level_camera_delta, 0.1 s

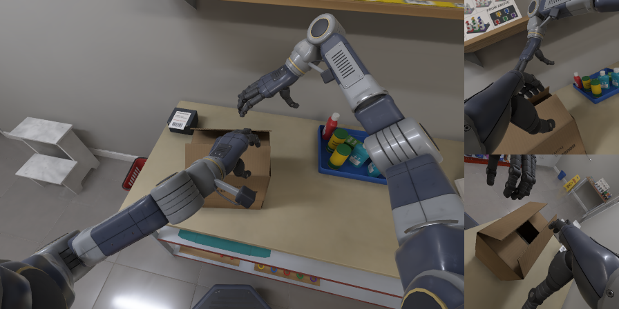R 108 445 484, 0 100 0, -98 0 -20, 96, tips 15 -36 107, 21 130 107, 4 130 108, -12 130 105, -31 125 83. L 46 439 314, 45 83 33, -25 48 -84, 62, tips 15 -8 124, 21 -84 125, 4 -86 126, -12 -85 122, -28 -88 109. Base. Head 1 53. Camera 825, 0 80 60, 100 0 0

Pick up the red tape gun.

R499500500500500500500t500500500i500499501m500500499r499501500l500500501 L499500500500500500499t500499500i500500500m500500500r499500500l500500500 B502466520
